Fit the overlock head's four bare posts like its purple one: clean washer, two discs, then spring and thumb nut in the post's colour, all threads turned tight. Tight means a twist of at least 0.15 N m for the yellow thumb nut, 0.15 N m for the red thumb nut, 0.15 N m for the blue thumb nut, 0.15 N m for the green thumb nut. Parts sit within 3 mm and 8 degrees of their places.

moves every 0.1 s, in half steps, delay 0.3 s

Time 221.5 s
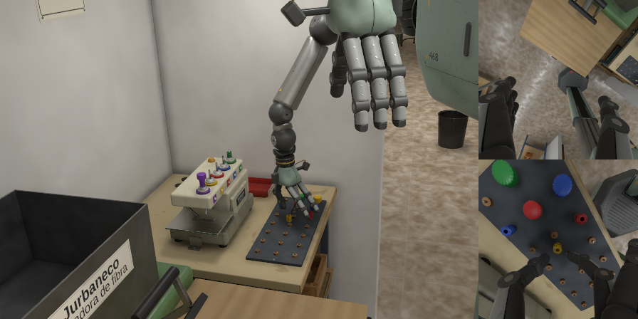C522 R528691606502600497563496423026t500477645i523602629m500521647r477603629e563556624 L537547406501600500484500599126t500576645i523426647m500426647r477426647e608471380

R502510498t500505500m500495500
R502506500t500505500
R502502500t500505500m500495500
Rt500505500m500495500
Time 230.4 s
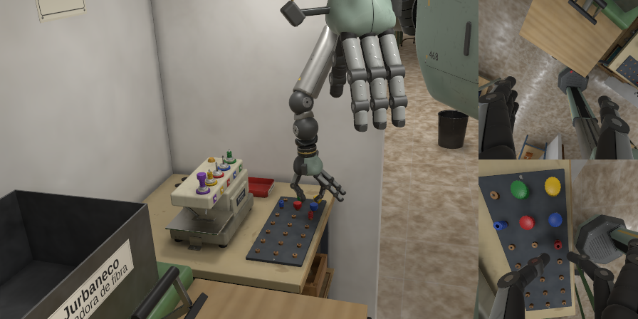C522 R546683607503600499594497465026t500477645i523602629m500521647r477602629e576548632 L537547406501600500484500599126t500576645i523426647m500426647r477426647e608471380

hold
hold
hold
R502512498
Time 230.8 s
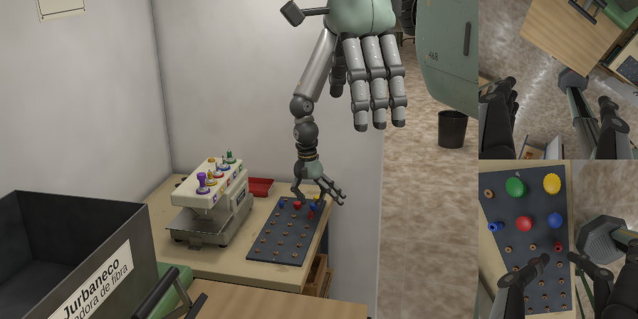C522 R546685607503600499594497465026t500477645i523602629m500521647r477602629e575549632 L537547406501600500484500599126t500576645i523426647m500426647r477426647e608471380

R504524497
R506530497
R504528497
R504524499
R502518500t500502500m500498500
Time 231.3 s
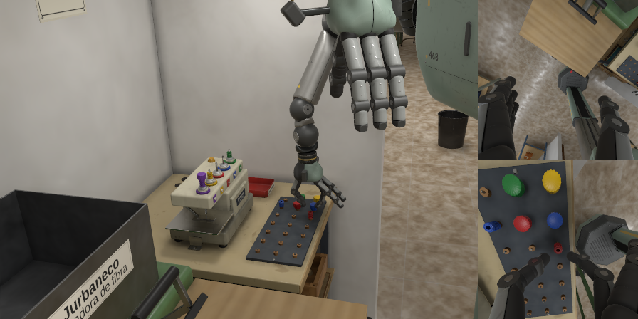C522 R546689607503600499594497465026t500477645i523602629m500521647r477602629e573552630 L537547406501600500484500599126t500576645i523426647m500426647r477426647e608471380

R502512500t500505500m500495500
R502506498m500495500
R502502498t500505500m500495500
Rt500505500m500495500
